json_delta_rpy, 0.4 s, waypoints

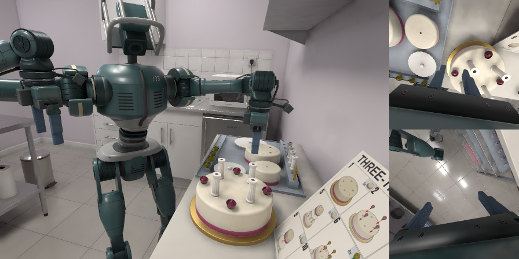R 301 -307 253, 0 0 -100, 96 29 0, 110. L 498 239 180, 1 0 -100, 66 -75 1, 40. Base. Camera 927 -282 438, -79 53 -30, 54 84 4

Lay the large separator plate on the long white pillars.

{"right": {"position": {"x": 0.2, "y": -0.1, "z": -0.1}}, "left": {"position": {"x": -95.9, "y": 105.9, "z": -29.9}, "rotation": {"roll": 0.1, "pitch": 0.5, "yaw": -0.5}}, "base": {"forward": 0.2, "left": -0.1, "turn_left": 0.0}}
